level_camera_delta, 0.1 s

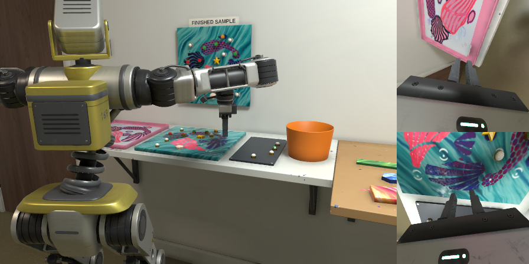R 98 354 1274, 0 100 1, 6 -1 100, 30. L -570 284 1363, 24 82 52, -34 57 -75, 14. Base. Camera 416, -1 27 96, 100 2 0

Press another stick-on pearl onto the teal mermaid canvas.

R525501455499500500500 L500500500 B500500500
